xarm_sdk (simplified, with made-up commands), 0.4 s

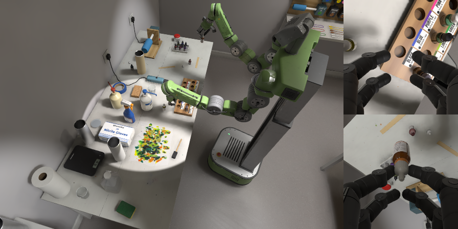R 654 -335 320, 35 -12 -93, 32 95 0, 13, tips 18 -13 147, 18 16 146, -18 9 144, -18 -9 144. L 572 218 118, -1 -39 -92, -69 -67 29, 28, tips 19 22 147, 18 -22 147, -18 -22 147, -18 22 147. Base. Camera 124 1081 1328, 28 -50 -82, -87 -50 1
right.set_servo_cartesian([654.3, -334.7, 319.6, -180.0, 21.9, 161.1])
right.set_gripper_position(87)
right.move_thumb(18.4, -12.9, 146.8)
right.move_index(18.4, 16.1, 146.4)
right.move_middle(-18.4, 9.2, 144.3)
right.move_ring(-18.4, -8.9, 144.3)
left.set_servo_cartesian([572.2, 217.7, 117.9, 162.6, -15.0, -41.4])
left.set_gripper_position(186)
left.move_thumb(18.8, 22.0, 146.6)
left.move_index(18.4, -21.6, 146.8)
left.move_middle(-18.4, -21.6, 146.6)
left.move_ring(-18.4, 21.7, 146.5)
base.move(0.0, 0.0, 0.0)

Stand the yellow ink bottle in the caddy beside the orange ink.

right.set_servo_cartesian([654.5, -334.7, 319.4, -180.1, 21.9, 161.0])
right.set_gripper_position(0)
right.move_thumb(18.4, -8.0, 145.1)
right.move_index(18.4, 10.1, 144.4)
right.move_middle(-18.4, 10.6, 145.2)
right.move_ring(-18.4, -10.3, 145.2)
left.set_servo_cartesian([629.9, 256.2, 109.4, 177.8, -0.8, -25.5])
left.set_gripper_position(188)
left.move_thumb(18.8, 22.2, 146.7)
left.move_index(18.4, -21.5, 146.3)
left.move_middle(-18.4, -21.6, 146.2)
left.move_ring(-18.4, 21.6, 146.4)
